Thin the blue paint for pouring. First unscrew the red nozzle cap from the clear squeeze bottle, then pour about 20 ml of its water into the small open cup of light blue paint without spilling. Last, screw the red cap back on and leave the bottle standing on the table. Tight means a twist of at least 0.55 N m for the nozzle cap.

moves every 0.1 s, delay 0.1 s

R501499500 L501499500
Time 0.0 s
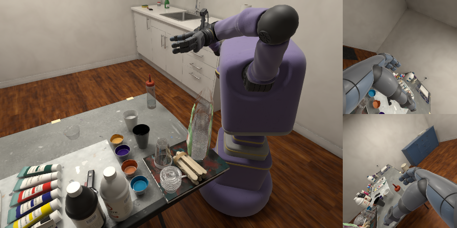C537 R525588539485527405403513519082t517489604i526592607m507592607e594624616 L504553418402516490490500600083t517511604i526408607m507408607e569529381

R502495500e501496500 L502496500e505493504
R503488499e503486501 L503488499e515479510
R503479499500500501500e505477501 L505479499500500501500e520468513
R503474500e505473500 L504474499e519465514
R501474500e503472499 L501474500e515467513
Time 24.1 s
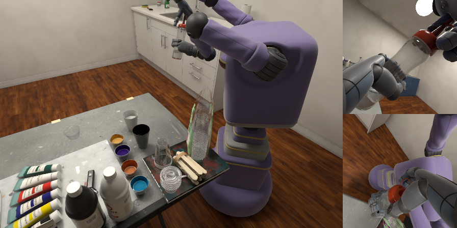C537 R517562525481587454588536532078t518493606i526587606m507587606e561535577 L506586520433523571571549551000t516472601i526458601m507458602e527545449

Rt500502500m500498500
Rt501502501
Ri500499500m500499500
hold
Rt500501500
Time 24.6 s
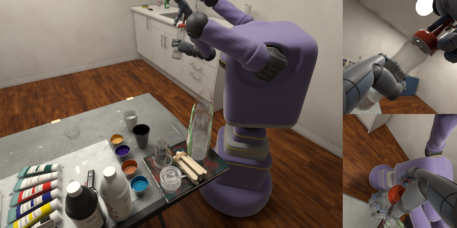C537 R517562525481587454587536532077t517494606i526586606m507586606e561535577 L506586520434523571571548551000t516472601i526458601m507458601e527545449

hold
R501499499500501500500
R502498498499506497500
R502498497497514492500
R502499496494525487500
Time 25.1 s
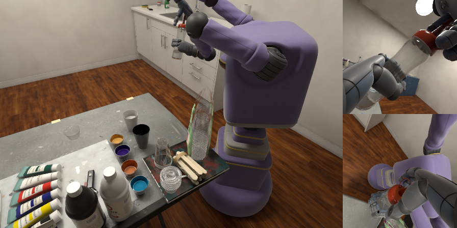C537 R517562525481587454591534526076t517495606i526586606m507586606e561535577 L506586520434523571571548551000t516472601i526458601m507458601e527545449

R501498496492534483500e501506510
R500498498492537480500e503506513
R500498499492537480500
R500499499494529485500
R500498500496519490500
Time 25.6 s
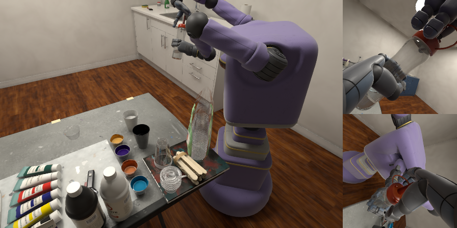C537 R517561524481587454593501463076t517494606i526586606m507586606e562538584 L506586520434523571571548551000t516472601i526458601m507458601e527545449

R501499499498509495500
hold
hold
hold
Rt500505500i500494500m500494500
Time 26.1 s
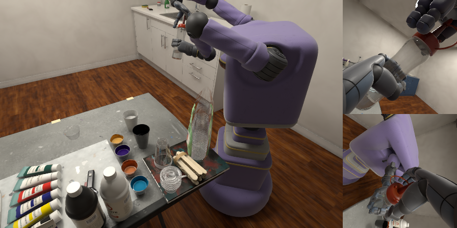C537 R517561524481587454588494452076t517494606i526586606m507586606e564540587 L506586520434523571571548551000t516472601i526458601m507458601e527544449

hold
Rt500505500i500494500m500494500
Rt500504500i500495500m500495500
Rt500505500i500495500m500495500
Rt500505500i500495500m500495500
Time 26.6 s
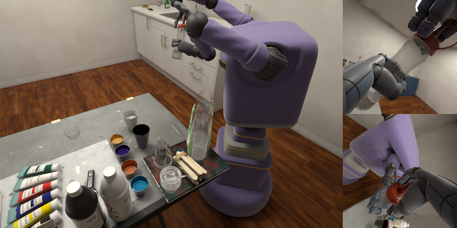C537 R517561524481587454588494452061t517501606i526578606m507578606e564540587 L506586520434523571571548551000t516472601i526458601m507458601e527545449

Rt500505500i500495500m500495500
Rt500504500i500495500m500495500
Rt500504500i500495500m500495500
Rt500504500i500495500m500495500
Rt500504500i500501500m500495500 Lt504467483m500504500
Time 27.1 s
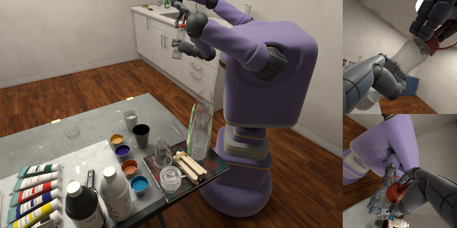C537 R517561524481587454588494452048t517508606i526571606m507571606e564540587 L506586520434523571571548551000t516472601i526458601m507458601e527545449

Rt500504500i500501500m500495500
Rt500499500
hold
hold
Rm500495500
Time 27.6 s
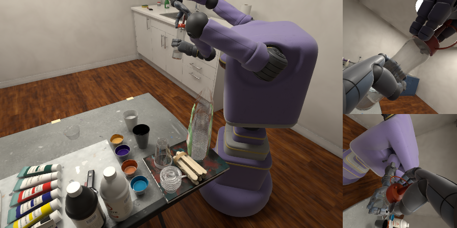C537 R517561524481587454588494452047t517508606i526570607m507570607e564540587 L505586520434523571571548551000t517472601i526458602m507458602e527545449

Rt500511500i500493499m500496500
Rt502532493i500479494m500488497
Rt505548482i500467487m500481495
Rt506550477i500464483m500480494
Rt507551476i500462482m500477493
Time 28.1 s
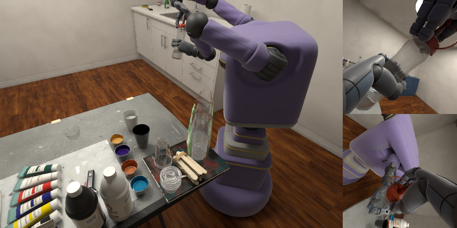C537 R517561524481587454588494452041t516512606i526569606m507569606e564540587 L505586520433523571571548551000t517472601i526458602m507458602e527545449

hold
hold
Rt507550475
L501499500500502499500
hold
hold
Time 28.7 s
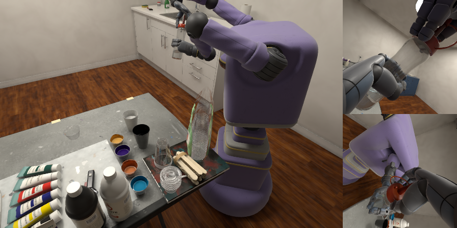C537 R517561524481587454587494452041t516512606i526569606m507569606e564540587 L505586520434523571572548551000t517472601i526458602m507458602e527545449

R502498499500497502500
R502498499501494504500
R502499499502490505500
R502499499503487506500
R503499499503487507500
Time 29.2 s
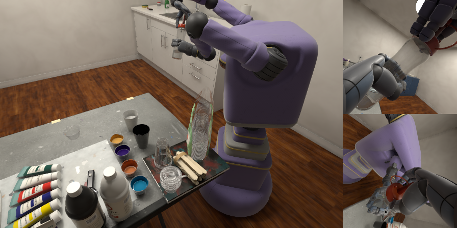C537 R517561524481587454592499460041t519512606i526569606m507569606e563539586 L505586520433523571571548551000t517472601i526458602m507458602e527545449

R503499499503487507500 L501498498
R503499499503486507500
R503499499504486507500
R502499500504486508500
R502499500503486508500
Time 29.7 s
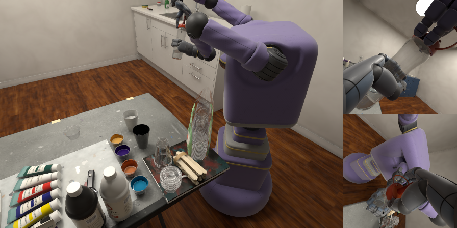C537 R517562523481587454597511481041t525511606i526568606m507568606e562538582 L505586520433523571571549551000t517472601i526458602m507458602e527545449

R503499500503486507500t496551475
R503499500503486507500
R502499499504486508500t493551475
R502499499504486508500
R503499500503488507500t491551475
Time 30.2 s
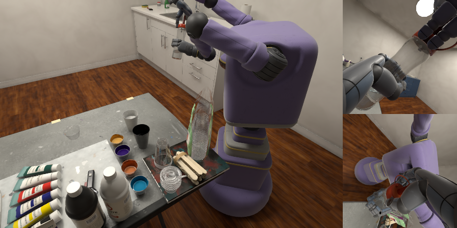C537 R518562523481587454597523503040t528512605i526568606m507568606e561537579 L505586520432522570570549552000t517472601i526458602m507458602e527545450

R502499500502490505500
hold
R502498498t500551476
L501499500499501499500
Lm500502500
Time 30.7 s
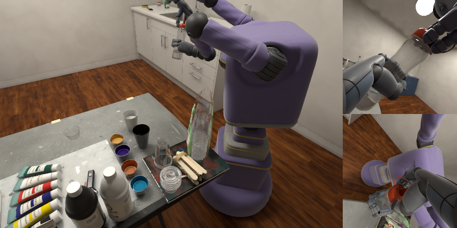C537 R518562524481587454595528514041t515511605i526568606m507568606e561536578 L506586520434523572572548550000t517472600i526459601m507459601e527545448

R502498499500499501500
R502499499501494503500 L500499500
R501499500503487507500
R501499501505477513500e504489494
R501499501507468517500e512478493
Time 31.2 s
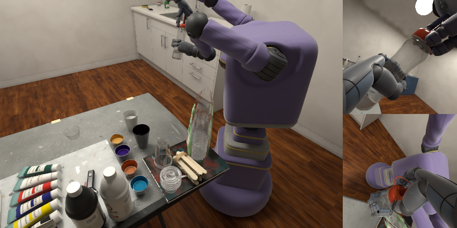C537 R517562524481587454589535529041t515511605i526568606m507568606e561536577 L506586520435523572572548550000t517472600i526459601m507459601e527544448

R502499502508462520500e513478496
R502499502509460521500e517479501
R501499502509459522500
R501498501509459522500t505551476e515491513
R501499501509459522500
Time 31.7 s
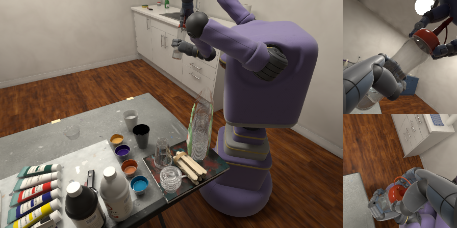C537 R517562525481587454529550581041t514511605i526568606m507568606e569525578 L506586520435524572572549550000t517472600i526459601m507459601e527544449

R501498501510459522500
R501498501510459521500
R501499501509459522500
R501499502509460522500
R501498502509460521500
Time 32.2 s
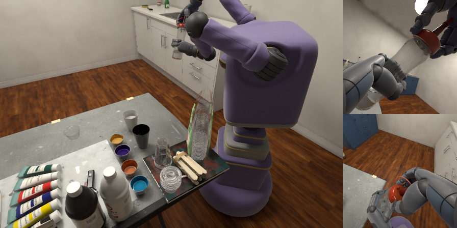C537 R517562525481587454446530579041t515511605i526568606m507568606e576526590 L506586521434524572572549550000t517472600i526459601m507459601e527544449

R501498501509459522500
R501499501509460522500
R501499501509461521500
R501499501508464520500
R501498500506472515500t505551476
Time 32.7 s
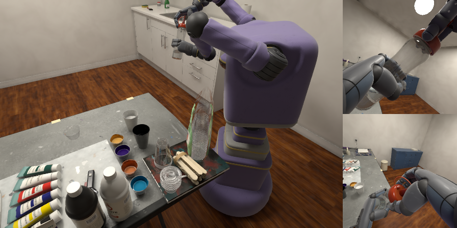C537 R517562525481587454403489520041t515511605i526568606m507568606e582539606 L506586521434525571572549549000t517472600i526459601m507459601e527544449

R501498501504482510500
R500498500501491505500
R500499500500497502500
hold
hold
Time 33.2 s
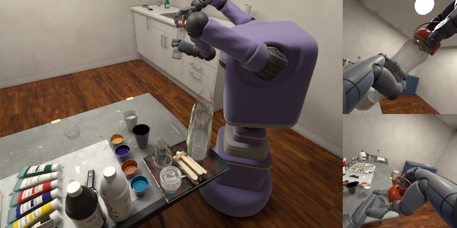C537 R517562525481587454403476496041t516511605i526568606m507568606e585545611 L505586521434525571572548550000t517472600i526459601m507459601e527544449

Rt501529493i500480494m500489498
Rt500499500i500499500m500499500
Rt500498500i500502500m500502500
Rt499497499i500504500m500504500
R501499500t499490499i500510500m500510500
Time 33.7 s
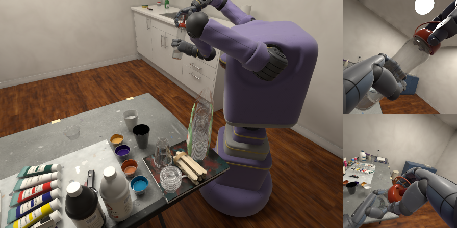C537 R517562525480587455403476496046t517508606i526570607m507570607e585546611 L506586521434525571572548550000t517472600i526459601m507459601e527544449

Rt499479498i500524499m500523499
Rt500484499i500517499m500516499
Rt501494500i500506500m500506500
Rt501502501i500498500m500498500
Rt500503501 Lt504467482m500502501
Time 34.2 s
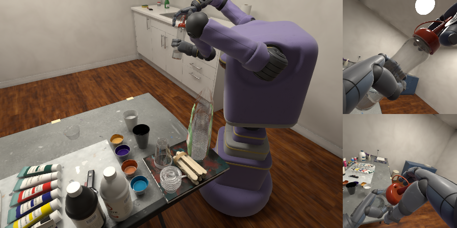C537 R517562526481587454403476496081t517491605i526588606m507588606e585546612 L506586520435524572572548550000t517472600i526459601m507459601e527544448

Rt500503501 L501498499500499501500
hold
hold
hold
hold
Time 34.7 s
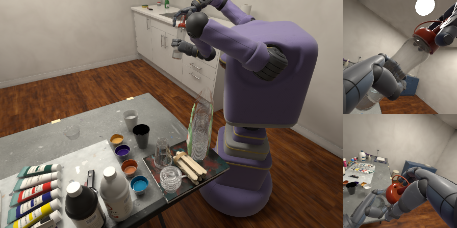C537 R517562526481587454403476496076t517494606i526586606m507586606e585546612 L505586520434523571571548550000t518471600i526459601m507459601e527544449

hold
R501498499499504498500e500494497
R501498499498510495500
R502498498496520489500
R502499498493531483500
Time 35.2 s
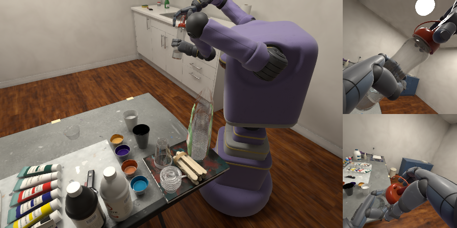C537 R517562526481587454402482508076t517494606i526586606m507586606e585543610 L506586520434523571571548551000t518471600i526459601m507459601e527544449

R501499498492539479500
R501499499491543477500e485471466
R501499499491545477500
R501498499491545477500
R501499499490545476500
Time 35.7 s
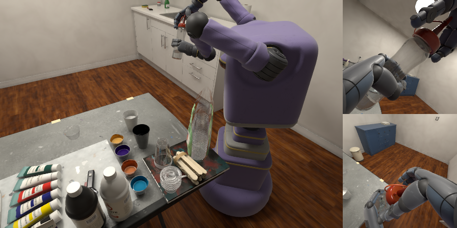C537 R517562525481587454437525573076t517494606i526586606m507586606e578530596 L505586520434523571571548551000t518471600i526459601m507459601e527545449

R501499500490545476500e485490469
R502499500491545477500
R502499499491545477500
R502500499490545476500
R501499499490545476500
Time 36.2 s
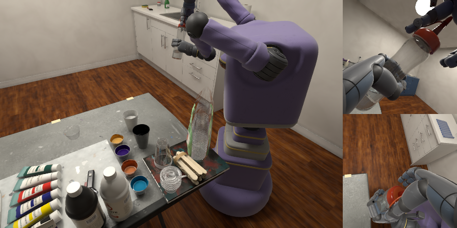C537 R517562525481587454528550582076t517494606i526586606m507586606e570525580 L505586520434523571571548551000t518471600i526459601m507459601e527544449

R501499499490545477500e488507488
R502499499490545477500
R502499499490545477500 Lt502467482m500501501
R502499500490545476500
R502499500491544476500
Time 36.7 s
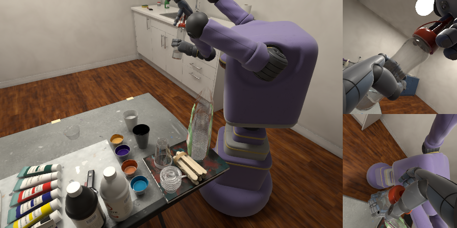C537 R517562525480587454594530517076t517494606i526586606m507586606e564530576 L505586520434523571571548551000t518471600i526459601m507458601e527544449

R501499499491542478500e504508518
R501499499492535482500
R502498500494525487500
R502499499497514492500
hold
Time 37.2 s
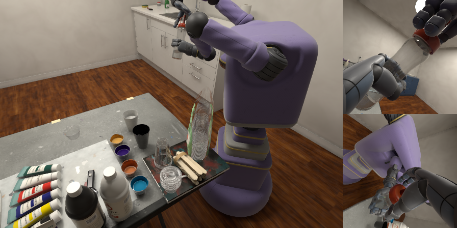C537 R518562525481587454589495454076t517494606i526586606m507586606e567534586 L506586520434523571571548550000t517471600i526459601m507458601e527544449

R501499499500501500500
hold
hold
hold
Rt500503500i500495500m500495500
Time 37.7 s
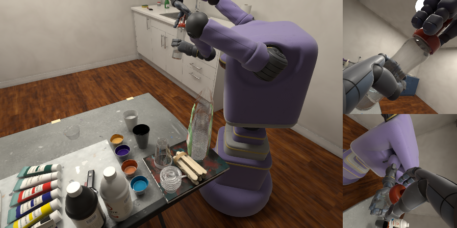C537 R517562525481587454588494452076t517494606i526586606m507586606e567534587 L505586520434523571571548551000t517471600i526459601m507458601e527544449

hold
Rt500503500i500495500m500495500
Rt500503499i500495500m500495500
Rt500503500i500495500m500495500
Rt500504500i500495500m500495500
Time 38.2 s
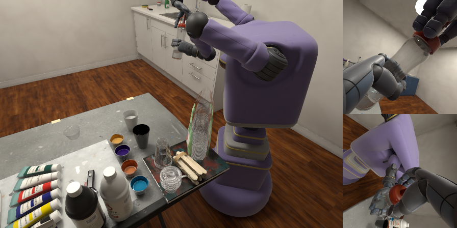C537 R517562525481587454588494452064t517499606i526579607m507579607e567534587 L505586520434523571571548551000t517471600i526459601m507458601e527544449

Rt500505500i500495500m500495500
Ri500495500m500495500
Rt500504500i500495500m500495500
Rt500504500i500495500m500495500
Rt500504500i500495500m500501500
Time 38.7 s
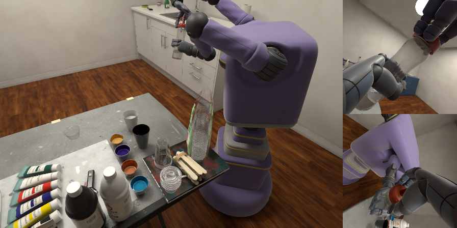C537 R517562525481587454588494452051t517505606i526572607m507572607e567534587 L505586520434523571571548550000t517471600i526459601m507458601e527544449

Rt500504500i500495500
Rt500504500i500495500m500502500
Rt500504500
Rt500499500
hold
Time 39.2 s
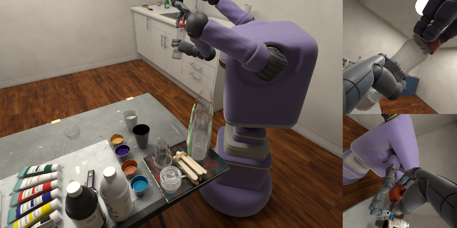C537 R518562525481587454588494452046t517509606i526571607m507571607e567534587 L505586520434523571572548551000t517471600i526459601m507458601e527544449

hold
Rt500509499i500493499m500496499
Rt502531493i500479494m500488497
Rt504547482i500467487m500481495
Rt505550477i500464484m500479494
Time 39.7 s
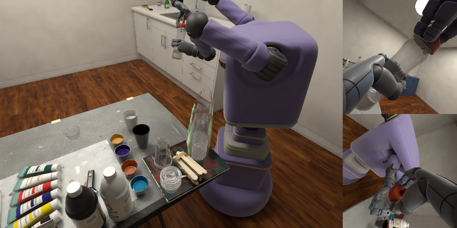C537 R517562525481587454588494452042t518512605i526570606m507570606e567534587 L505586520434524571572548550000t517471600i526459601m507458601e527544449

Rt505550476i500463483m500477494
Ri500462483m500477493
hold
hold
R502499499501494503500
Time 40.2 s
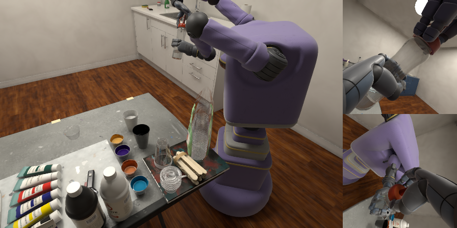C537 R517562525481587454588494452040t519513606i526569606m507569606e567534587 L505586520434524571571549550000t517471600i526459601m507458601e527544449

R502499499503486507500
R501498499506476513500 Lt502467483i500520485m500500502
R502498500507468517500
R502498500508463520500e494492479
R502498500509460521500t501550476
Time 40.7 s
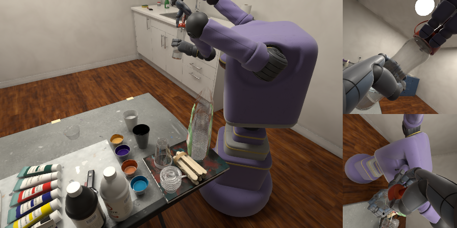C537 R517562525480587454598517491040t521512606i526568606m507568606e564533581 L505586520434523571571549550000t516472600i526459601m507458602e527544449

R502498500510458521500
R502498501510458521500
R502498501509459522500
R502498501509459521500t500551475i500464483m500478494e510490504
R502498501510459521500
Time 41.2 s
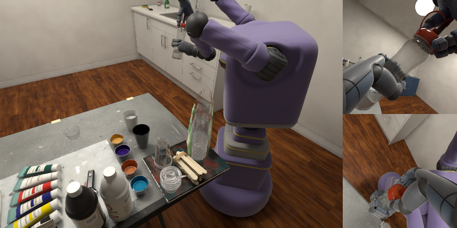C537 R517561525480586453561548563040t521512606i526568606m507568606e566528576 L506586520433523571571549551000t516472600i526458602m507458602e528544449

R502498501510459522500
R502498502510459522500
R501498502510459521500
R501498502510459521500
R501498501510460522500e514507527
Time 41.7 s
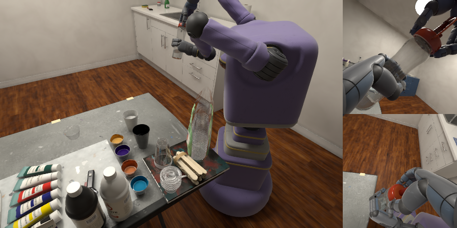C537 R517561525481586453479543588040t520512606i526568607m507568607e572526584 L506586521433523571571549551000t516472600i526458602m507458602e528544449

R502497501510459522500
R502497501510459522500t499551475
R501498502509459522500
R501499500509460522500e514524530
R502499500509461521500
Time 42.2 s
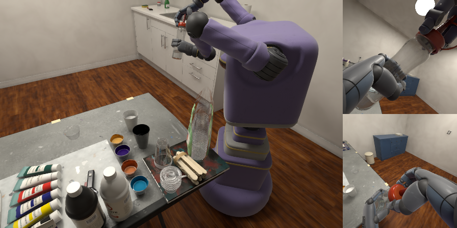C537 R517560526481587454412506547040t518512606i526568607m507568607e580533600 L505586520434524571571549551000t516472600i526458602m507458602e527544449

R502498499508464519500
R501498499505472515500
R501499500503481510500
R501499500501491505500
R501499499
